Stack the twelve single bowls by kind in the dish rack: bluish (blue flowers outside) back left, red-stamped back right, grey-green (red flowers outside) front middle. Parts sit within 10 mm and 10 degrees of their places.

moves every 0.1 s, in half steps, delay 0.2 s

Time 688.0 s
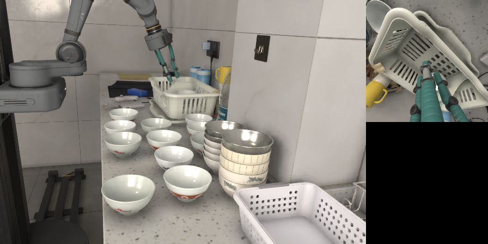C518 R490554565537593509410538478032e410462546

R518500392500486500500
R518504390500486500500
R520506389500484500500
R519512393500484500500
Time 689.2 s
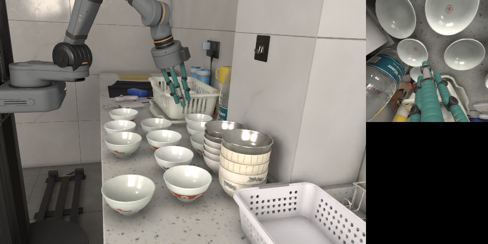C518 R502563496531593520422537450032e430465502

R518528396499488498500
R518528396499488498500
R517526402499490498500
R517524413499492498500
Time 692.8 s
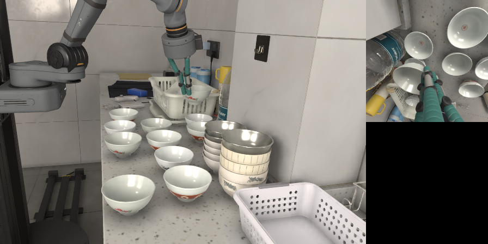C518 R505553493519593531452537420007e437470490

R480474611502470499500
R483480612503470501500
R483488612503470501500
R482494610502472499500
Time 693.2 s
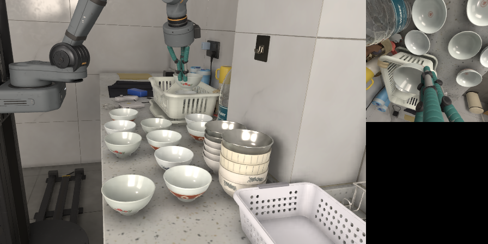C518 R501545520511593535473537411007e435467501

R480502611502474499500
R480508611502474499500
R484514603502476499500
R487518592502480499500
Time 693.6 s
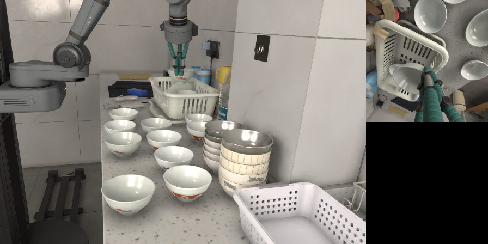C518 R497545544503593537492537407007e436467512

R490516568502488499500
R493510544502494499500
R495504523
hold
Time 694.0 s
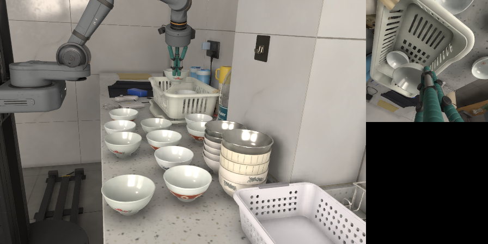C518 R494548561499593537504537407007e438468522

hold
hold
hold
R500520500
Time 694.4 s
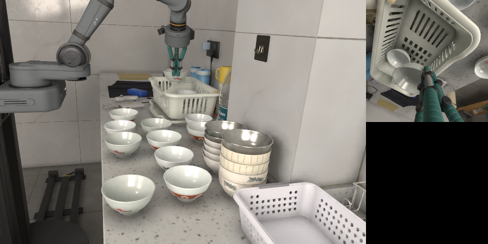C518 R494549563498593538505538408007e438468524

R498544501
R499574503
R501594502e530518501
R500594500e534522500
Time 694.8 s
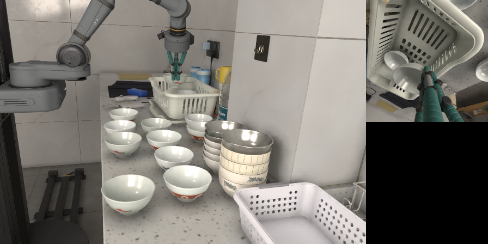C518 R494555563498593538505538408007e439469524

R499578498
R499556498
R499536498
R500522500
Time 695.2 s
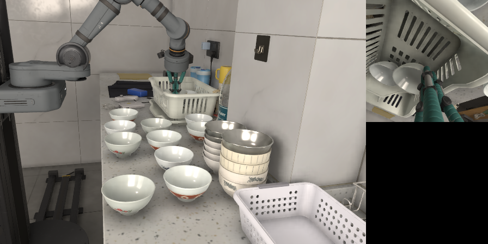C518 R494574563498593538504538408007e445473525

R500514500500498500514
R500506500
hold
hold
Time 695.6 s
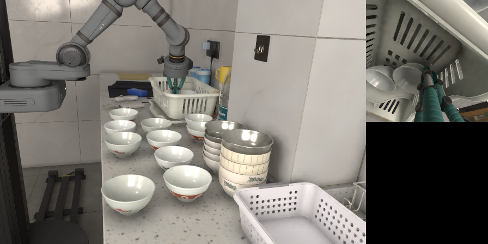C518 R494579563498593538505538408011e448475525

hold
hold
R500484494
R500464485
R500440475
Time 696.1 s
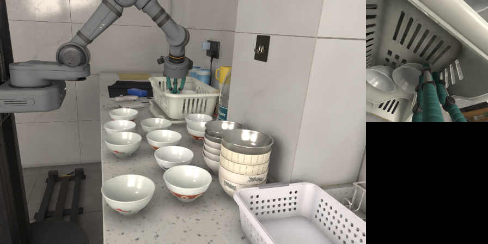C518 R494579563498593538505538408021e448475525

R501424468498502501511
R502422466
R503430463501504502500
R508452447501514502500
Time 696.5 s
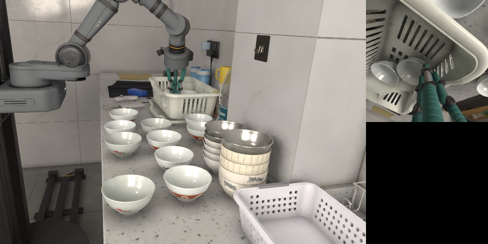C518 R494569560499593538505538408021e443471522

R513472427501524502500
R514486412500530500500
R514494405500534500500
R515504407500536500500
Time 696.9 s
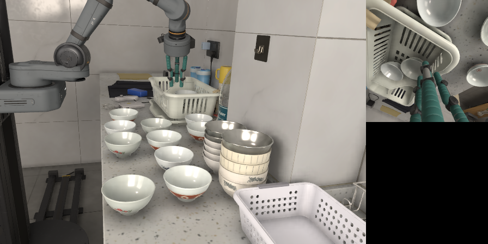C518 R496556547502593537495538407032e438468515

R515514409500536500500
R515522409500536500500
R516528411500536500500
R515534409498536501500
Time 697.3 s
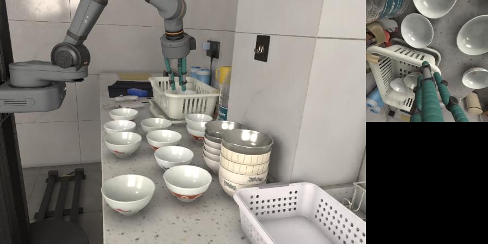C518 R499556527512593536471538412032e435466506

R516536411498536501500
R517540407500538500500
R517542407500536500500
R514542412498532501500
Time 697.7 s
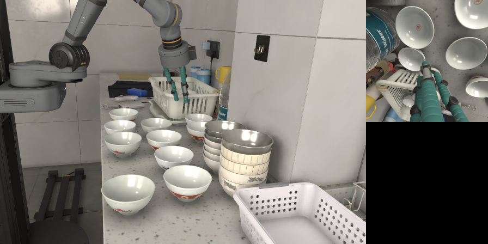C518 R502563508521593532449538423032e436468498

R514540424497528499500
R512536452497520499500
R511530476499510498500
R508518493499504498500
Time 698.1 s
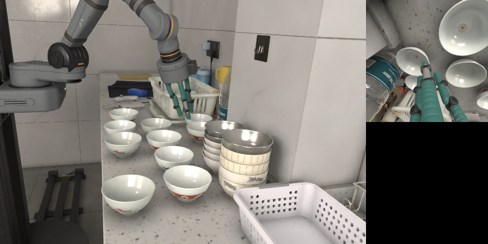C518 R506572490527593526432538438032e440471489

hold
hold
hold
R503516503
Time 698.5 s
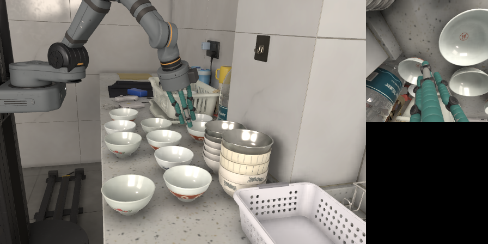C518 R507577486529593524429538441032e442473487

R506532506
R509538508
R511534507500500500468
R508526506
